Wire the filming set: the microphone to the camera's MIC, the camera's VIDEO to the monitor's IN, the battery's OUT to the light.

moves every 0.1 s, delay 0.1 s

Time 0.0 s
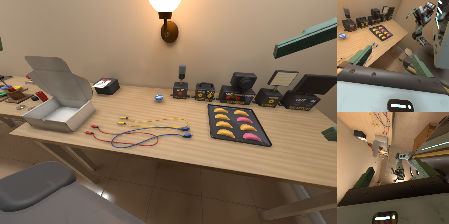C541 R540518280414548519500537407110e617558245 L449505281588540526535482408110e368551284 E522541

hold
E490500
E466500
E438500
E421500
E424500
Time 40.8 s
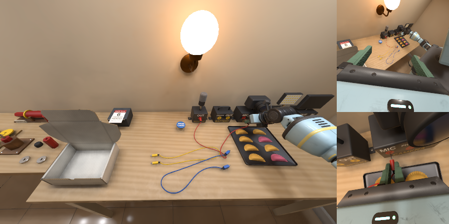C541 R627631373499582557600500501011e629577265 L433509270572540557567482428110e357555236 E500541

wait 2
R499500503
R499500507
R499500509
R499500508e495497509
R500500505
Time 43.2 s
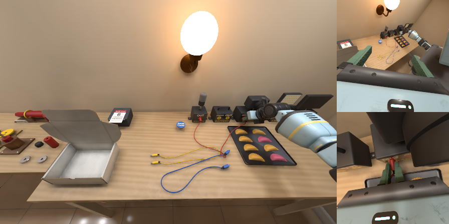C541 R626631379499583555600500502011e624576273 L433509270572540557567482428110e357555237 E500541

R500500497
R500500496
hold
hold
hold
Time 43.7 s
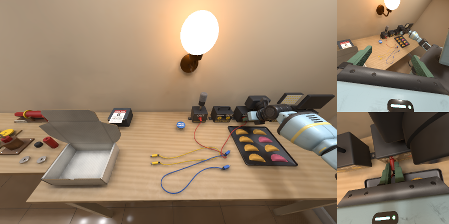C541 R626631378500582557600500501011e626576270 L433509270572540557567482428110e357555236 E500541

R500500497499500500521
hold
hold
R500500499
R500499499
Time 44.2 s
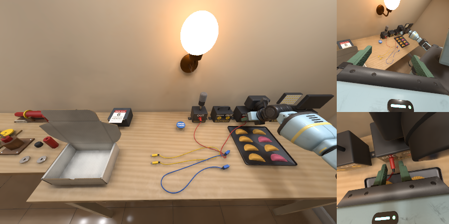C541 R626631377500582557600500501032e626576270 L433509270572540557567482428110e357555236 E500541

R500491495
R500481489
R499471483500499500500
R496465479501498500500
R487469472501495501500
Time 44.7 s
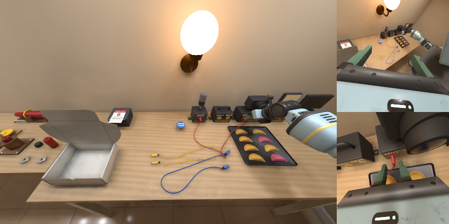C541 R626619371499582557600500502032e633572262 L433509270572540557567482428110e357555236 E500541

R478477465500492501500
R473481462501491500500
R471483462501490500500
R471484462501490501500
R471484462501490501500
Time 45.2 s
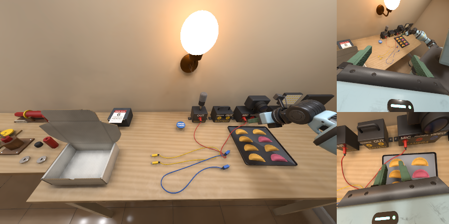C541 R612608350489581558598500518032e643564246 L433509270572540557567482428110e357555236 E500541

R470484461501490501500
R470483460501490501500
R470484461501490501500
R471484462501490500500
R472485463500490500500
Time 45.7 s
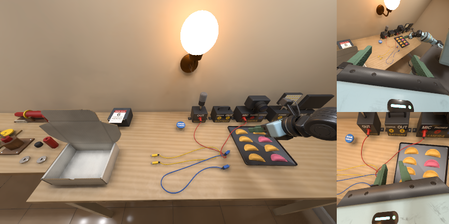C541 R596600329479580557593500536032e648552232 L433509270572540557567482428110e357555236 E500541

R475486466500491501500
R481490474501493501500
R487493483501495501500
R493497492
hold
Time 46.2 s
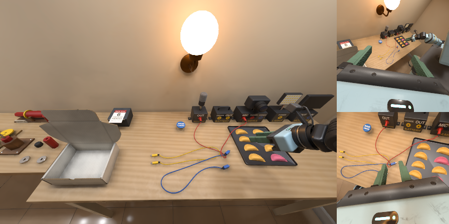C541 R587594317472579555589500546032e648546225 L433509270572540557567482428110e357555236 E500541

hold
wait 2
B500498500
B500495500
B500492500
B500490500
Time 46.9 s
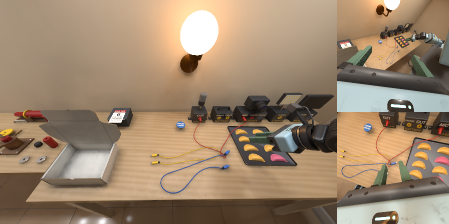C541 R587594317472579555589500546032e649546225 L433509270572540557567482428110e358555236 E500541

B500487500
B500484500
B500481500
R501500500 B500478500
B500475500
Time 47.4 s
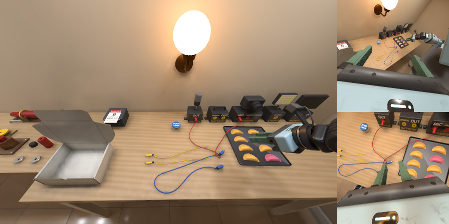C541 R587594317472579555589500546032e650546225 L433509270572540557567482428110e359555236 E500541

B500473500
B501471500
B501469500
B500468500
B500466500
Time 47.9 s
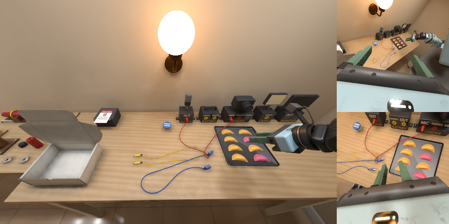C541 R587594317472579555589500546032e650546225 L433509270572540557567482428110e359555236 E500541

B500464500
B500463500
B500463500
B501462500
B501461500
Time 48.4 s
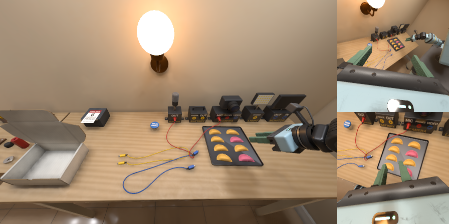C541 R587594317472579555589500546032e650546225 L433509270572540557567482428110e359555236 E500541

B500460500
B500460500
B500461500
B500462500
B501463500
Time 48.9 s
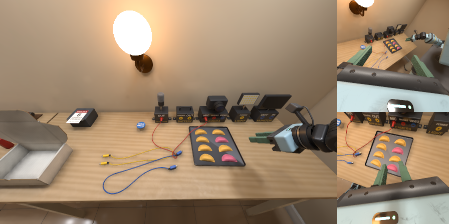C541 R587594317472579555589500546032e650546225 L433509270572540557567482428110e359555236 E500541

B501464500
B500464500
B500466500
B500468500
B500470500
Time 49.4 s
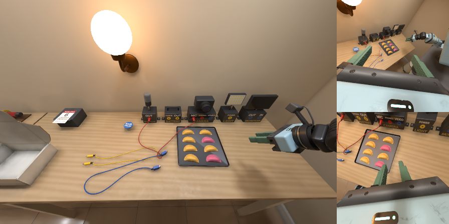C541 R587595317471579555589500546032e650546225 L433509270572540557567482428110e359555236 E500541

B500471501
B501473501
B501476500
B500479499
B500482500
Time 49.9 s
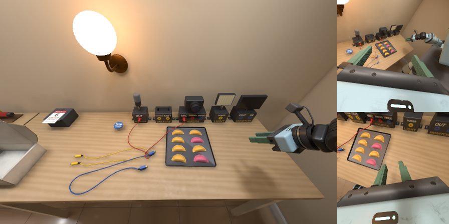C541 R587595317471579555589500546032e649546225 L433509270572540557567482428110e358555236 E500541

B500485500
B500487500
B500490500
B500493500
hold
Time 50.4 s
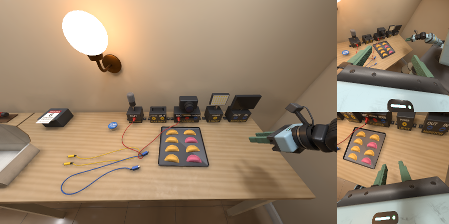C541 R587595317471579555589500546032e648546225 L433509270572540557567482428110e357555236 E500541

hold
hold
hold
L502500500499501499500
L505500499499502498500
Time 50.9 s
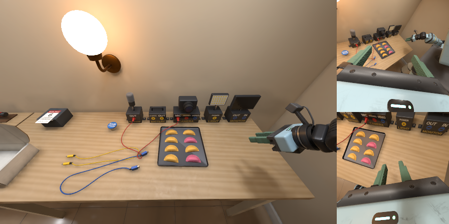C541 R587594317472579555589500546032e648546225 L433509270572540557567482428110e357555236 E500541

L508500498498504497500
L511499497496506495500
L515498496495508493500
L517497495494510492500
L519496493492511490500
